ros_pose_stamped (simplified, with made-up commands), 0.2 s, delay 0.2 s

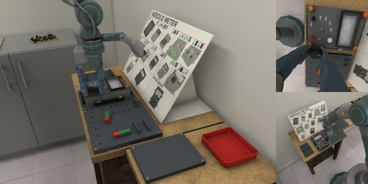R 528 -132 60, 1 0 -100, 91 -42 1, 37. Base. Camera 282 -766 431, 46 73 -50, 84 -55 -3
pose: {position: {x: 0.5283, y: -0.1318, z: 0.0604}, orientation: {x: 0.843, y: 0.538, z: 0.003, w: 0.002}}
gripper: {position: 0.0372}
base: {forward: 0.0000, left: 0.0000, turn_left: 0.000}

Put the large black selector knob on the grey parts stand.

pose: {position: {x: 0.5069, y: -0.1804, z: 0.0245}, orientation: {x: 0.892, y: 0.453, z: -0.003, w: 0.002}}
gripper: {position: 0.0277}
base: {forward: 0.0000, left: 0.0001, turn_left: 0.000}
